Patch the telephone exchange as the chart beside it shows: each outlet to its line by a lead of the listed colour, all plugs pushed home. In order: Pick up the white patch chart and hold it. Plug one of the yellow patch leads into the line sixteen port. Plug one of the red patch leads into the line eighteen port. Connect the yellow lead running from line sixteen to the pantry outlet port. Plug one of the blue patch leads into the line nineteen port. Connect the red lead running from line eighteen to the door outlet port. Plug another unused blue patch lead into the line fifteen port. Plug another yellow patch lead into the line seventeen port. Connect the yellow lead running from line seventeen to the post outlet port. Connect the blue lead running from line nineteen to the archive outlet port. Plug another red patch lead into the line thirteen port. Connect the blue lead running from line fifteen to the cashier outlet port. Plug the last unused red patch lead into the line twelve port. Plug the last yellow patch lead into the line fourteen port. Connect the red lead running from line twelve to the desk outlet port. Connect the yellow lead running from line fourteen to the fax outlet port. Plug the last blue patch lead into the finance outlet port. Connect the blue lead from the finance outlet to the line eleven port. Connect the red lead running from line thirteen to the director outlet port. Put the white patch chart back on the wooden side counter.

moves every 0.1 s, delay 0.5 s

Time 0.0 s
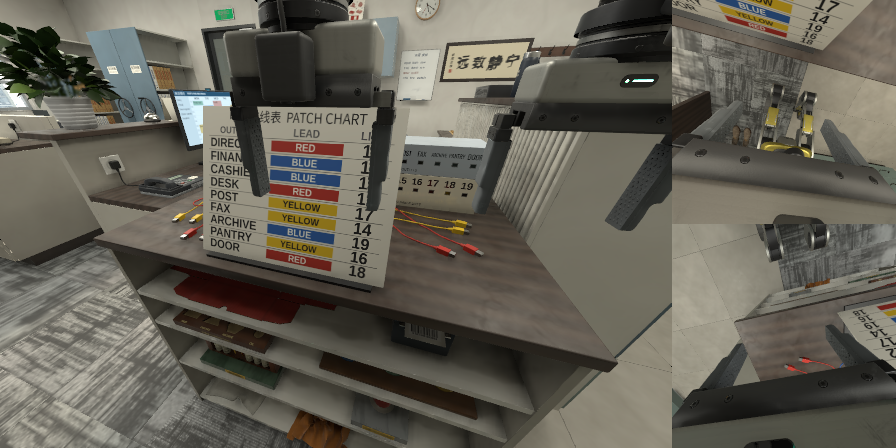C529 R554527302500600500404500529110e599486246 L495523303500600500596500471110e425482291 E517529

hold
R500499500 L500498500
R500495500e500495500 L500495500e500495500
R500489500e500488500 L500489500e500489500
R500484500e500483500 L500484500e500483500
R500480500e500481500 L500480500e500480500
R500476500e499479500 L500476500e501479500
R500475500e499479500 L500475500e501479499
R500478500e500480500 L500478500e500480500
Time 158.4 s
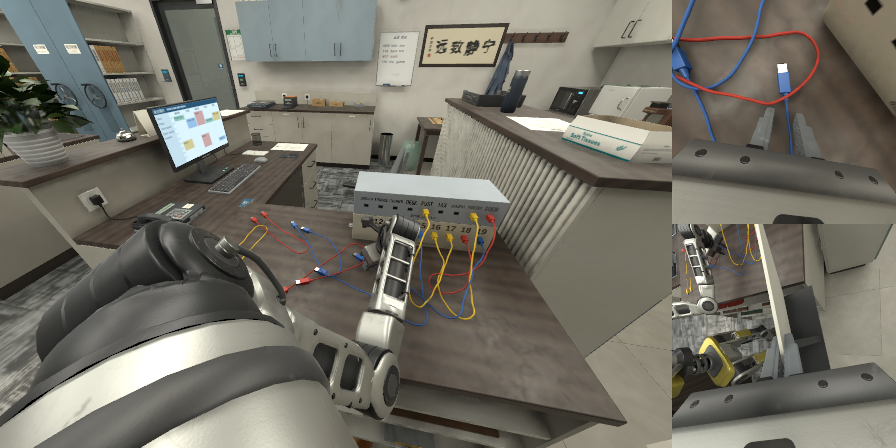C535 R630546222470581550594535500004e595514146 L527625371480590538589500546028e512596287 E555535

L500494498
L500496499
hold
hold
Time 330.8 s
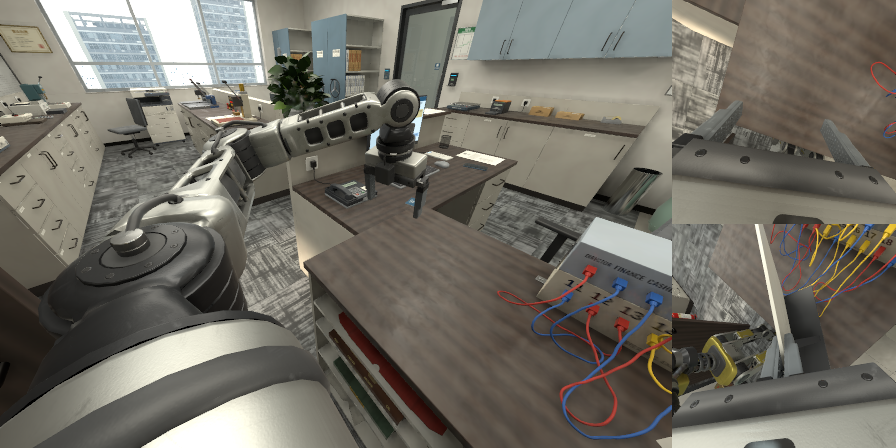C535 R631542223470581550594535500004e594512146 L534567362515598515573500431110e459534349 E555535

hold
L499500500
hold
hold
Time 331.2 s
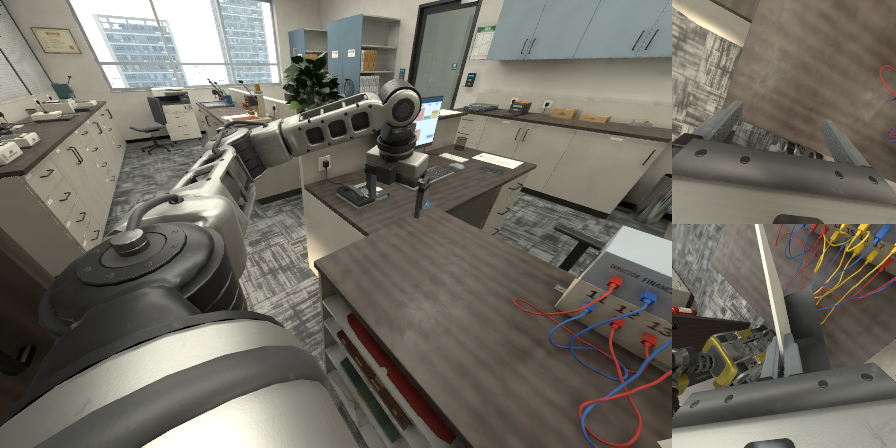C535 R631542222470581550594535500004e595512147 L534567362514598515573500431110e457534349 E555535

R495498506500499501500
R488498513500498501500
R480499524500495501500
R474499532500493501500
R470498536500491501500
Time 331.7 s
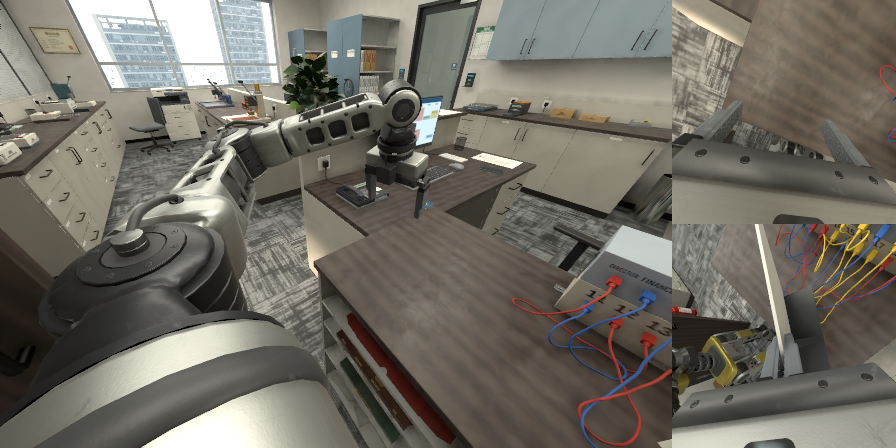C535 R631542222470581550594535500004e595512147 L534567362514598516573500432110e457534349 E555535

R469497537500490501500e506488522
R469498537500488501500e506486527
R469498537500487500500
R470499537500488500500
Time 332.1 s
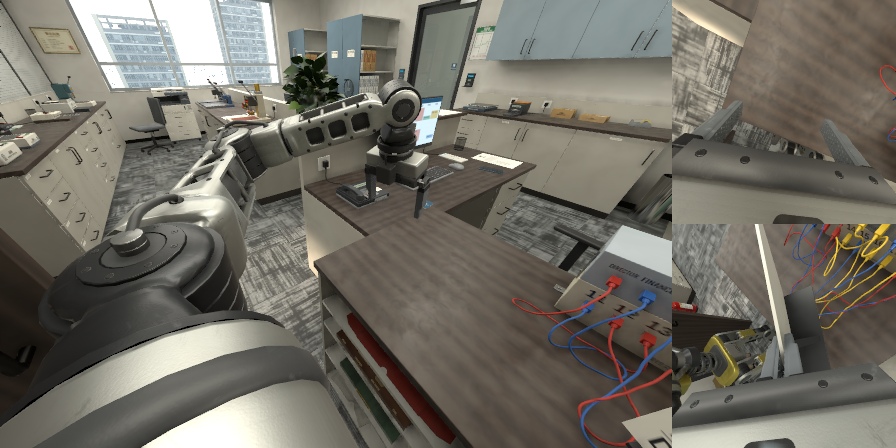C535 R624542230468581548594535505004e596512149 L534567362514598516573500432110e457534349 E555535

R470499537500488501500
R469498537500488501500
R469498537500488501500e501491539
R469498537500488501500
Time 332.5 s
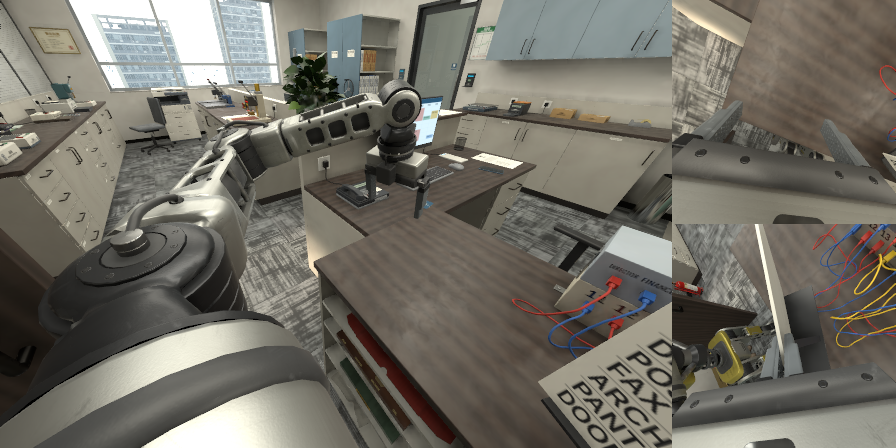C535 R611542247460581542592535520004e599507159 L534567362514598516573500432110e457534349 E555535

R471498536500489500500
R472499534500491500500
R475500530500492501500
R479504525500495501500
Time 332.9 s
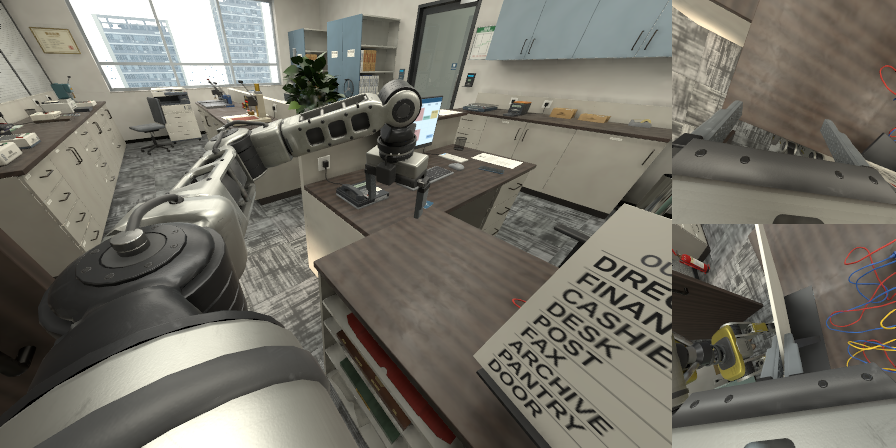C535 R597542264453581534586534537004e601504174 L534567362514598516573500432110e457534349 E555535

R483509521e495499521
R487515515
R491521509
R496526504
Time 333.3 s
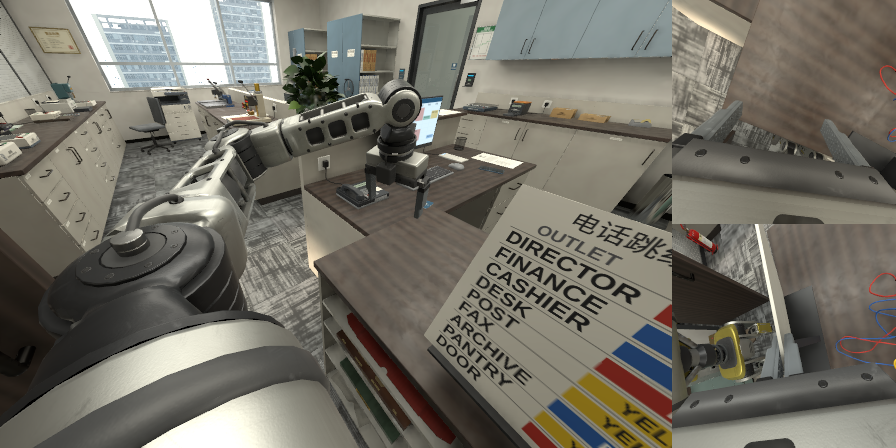C535 R584542279448581526579534551004e601502192 L534567362514598516573500432110e457534348 E555535

R499526502
R500522500
R500516499
R500508499
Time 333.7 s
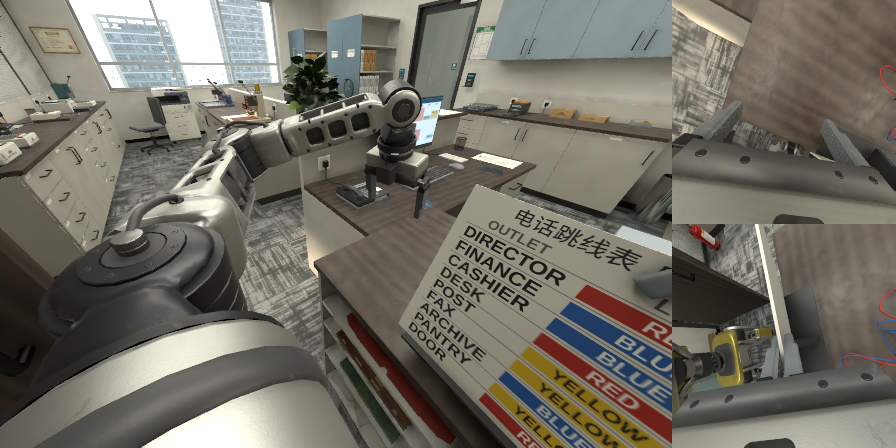C535 R577548288447581525578534553004e599502202 L534567362514598516573500432110e457534348 E555535

hold
hold
R500498499
hold
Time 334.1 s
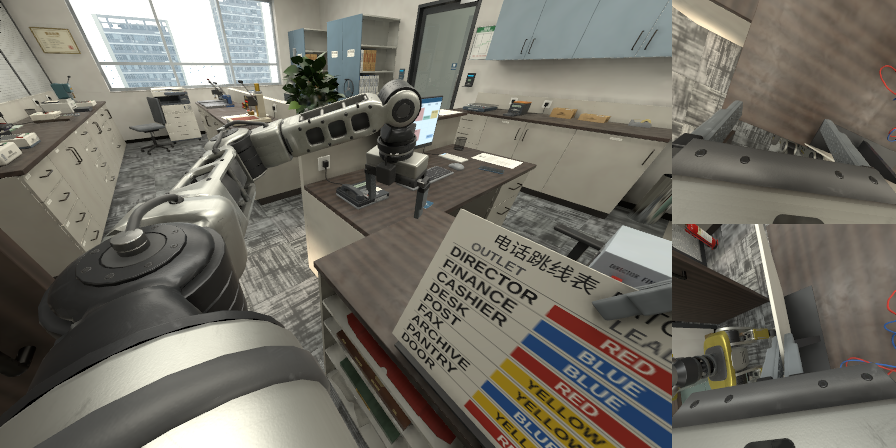C535 R577559289447581525578534553004e601507203 L534567362514598515573500432110e457534349 E555535

hold
R500498498
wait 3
R500499500
R500501500
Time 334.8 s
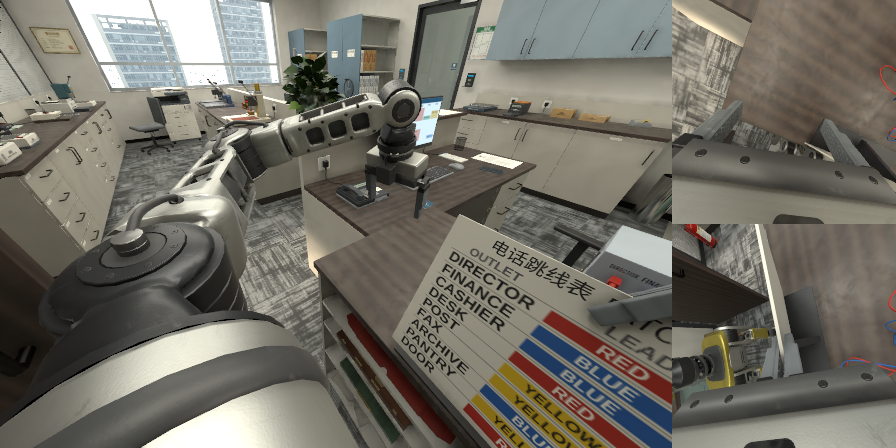C535 R577560289447581525578534553004e601508203 L534567362514598515573500432110e457534349 E555535

R500503500
R499504499
R499503499
hold
hold
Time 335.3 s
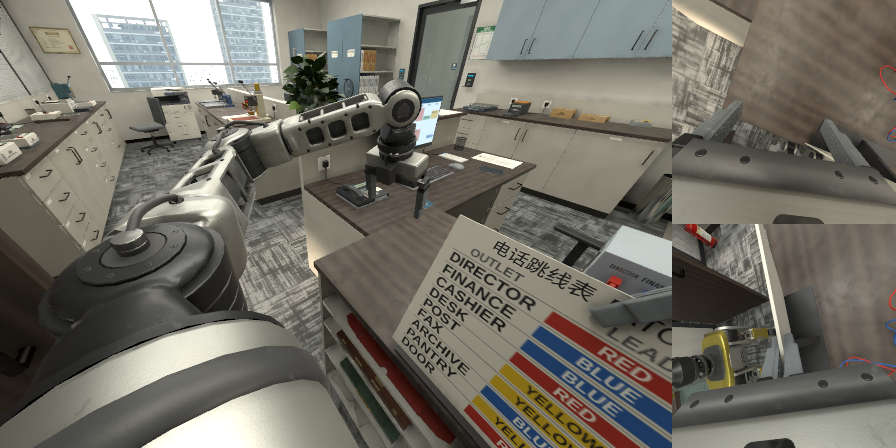C535 R577560289447581525578534553004e601508203 L534567362514598515573500432110e457534349 E555535

R500500499500500500536
hold
hold
R501499500
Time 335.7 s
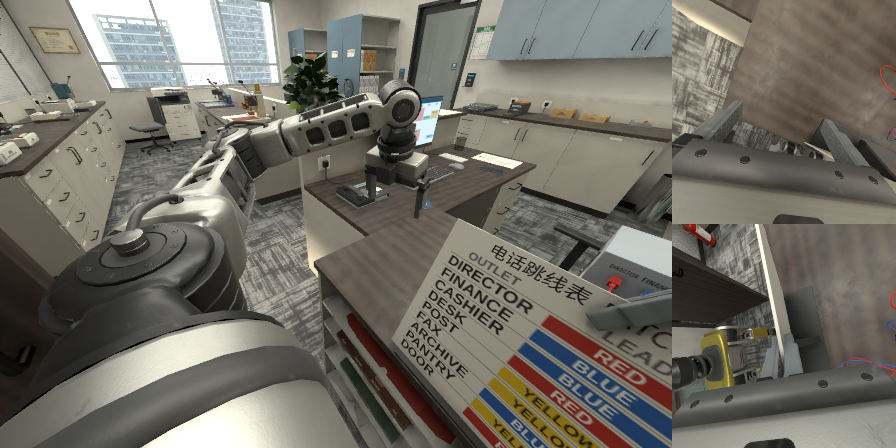C535 R577562289447581525578534553004e602509203 L534567362514598516573500432110e457534349 E555535

R502493501
R504484503
R508472506
R511464508e491486509
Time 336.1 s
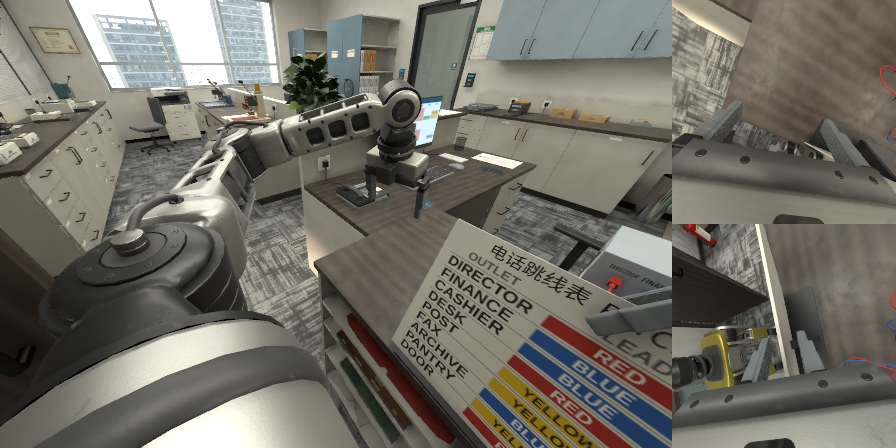C535 R577562288447581525578534553040e602509203 L534567362514598516573500432110e457534349 E555535

R509469507
R505480504
R503490502
hold
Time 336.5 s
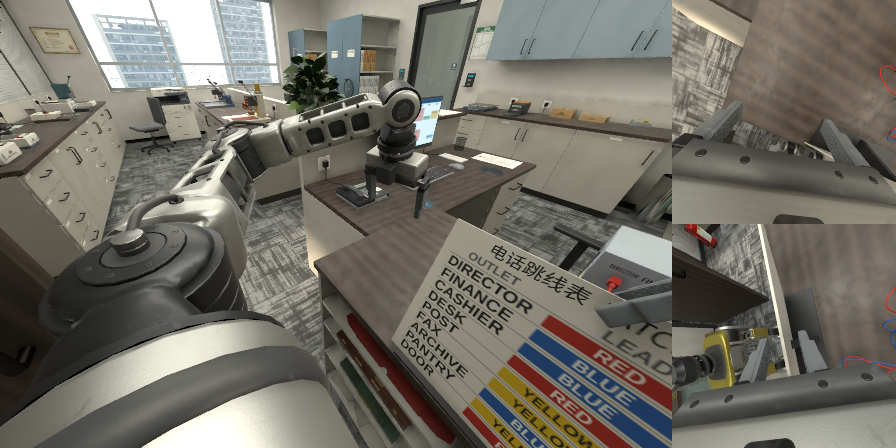C535 R578557289447581525578534553040e601508204 L534567362514598516573500432110e457534349 E555535

hold
hold
hold
hold
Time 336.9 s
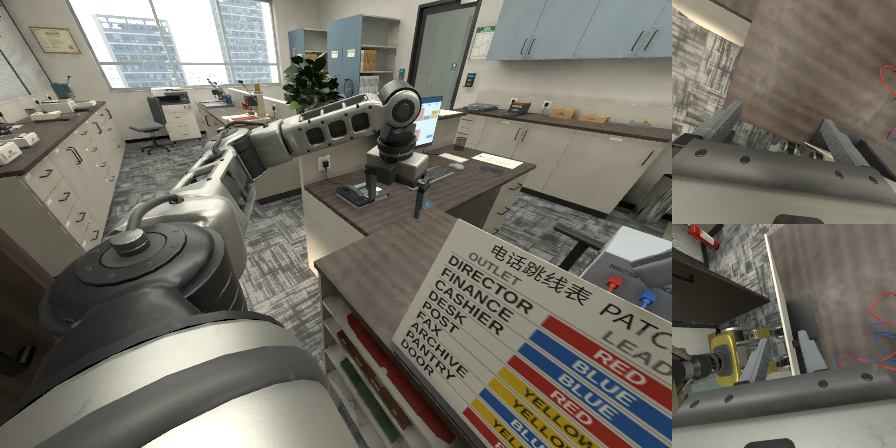C535 R582545292447581525578534553040e598504207 L534567362514598516573500432110e457534349 E555535

R501501500
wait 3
R503495496500500500540
R507489489500500500540
R512484478500500500540
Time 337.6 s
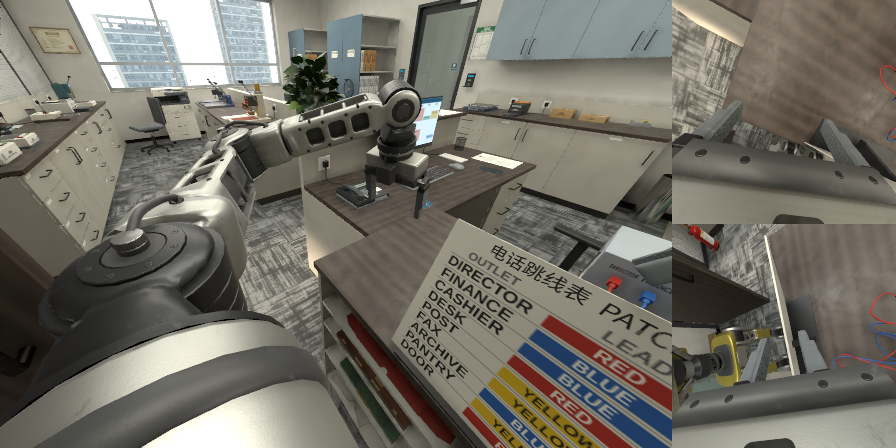C535 R582545292447581525578534553040e598504207 L534567362514598516573500432110e457534349 E555535

R516482468500500500530
R518487459
R518494453e505498458
R518498451
R517500450
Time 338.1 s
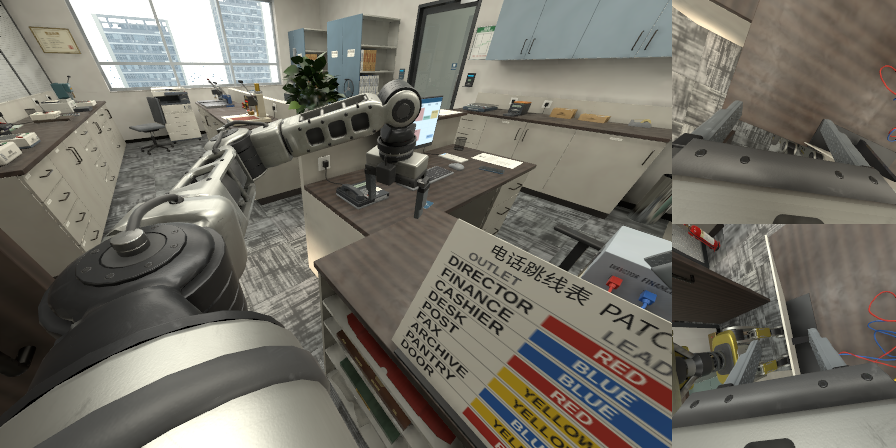C535 R584543289447581525578534553080e598503205 L534567362514598515573500432110e457534348 E555535

R517501449
R518501449e498508459
R517500451e495507463
R515500456e495508468
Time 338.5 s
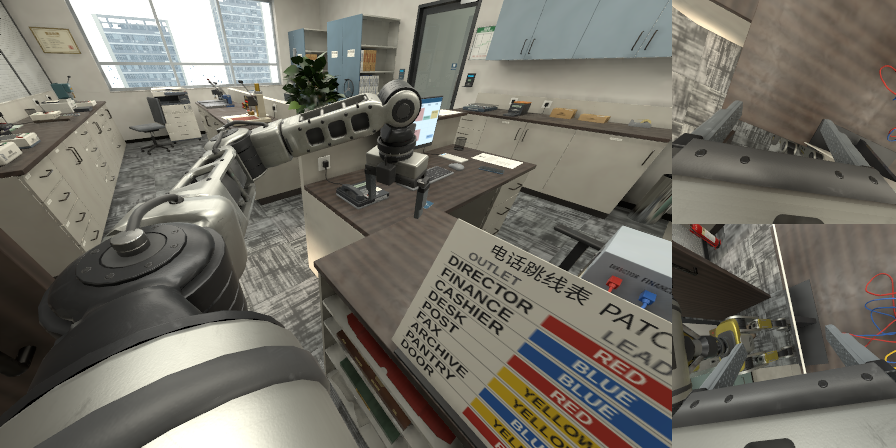C535 R591538272448581525578534553110e601501189 L534567362514598515573500432110e457534349 E555535

R511500467e496507478
R507501479
R504501490
hold
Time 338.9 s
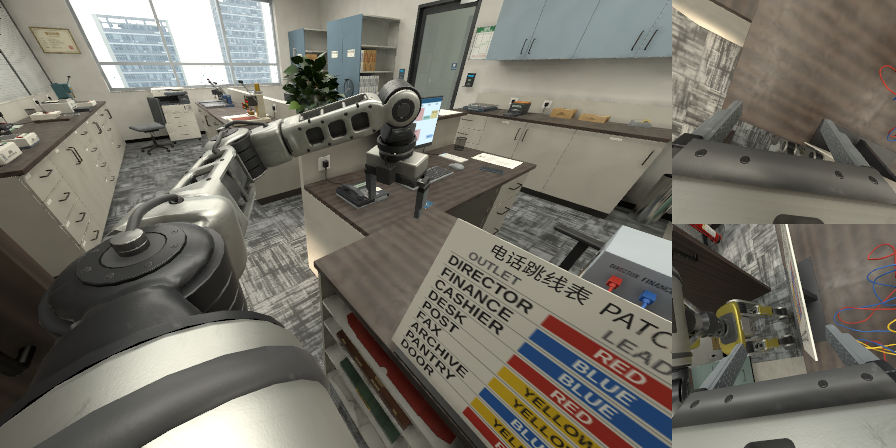C535 R599538250447581525578534553110e601505170 L534567362514598515573500431110e457534349 E555535

hold
hold
hold
hold
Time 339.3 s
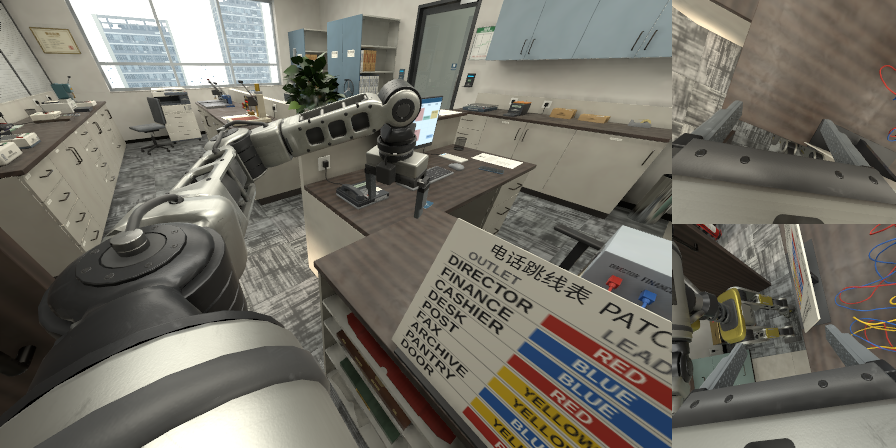C535 R604538235447581525578534553110e599508159 L534567362514598516573500432110e457534349 E555535

hold
hold
hold
hold
